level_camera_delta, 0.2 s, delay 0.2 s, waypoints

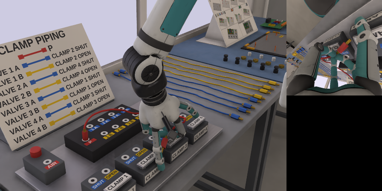R 62 479 721, 26 91 31, -77 1 63, 0, tips 0 -6 133, 87 -34 146, 5 7 133, -6 7 134, -88 -29 145. Base. Camera 558, 0 45 89, 100 1 0

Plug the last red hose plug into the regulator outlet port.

R494503498501500501500t500510491i502505499m494492493r508491492l499500500 B500500500
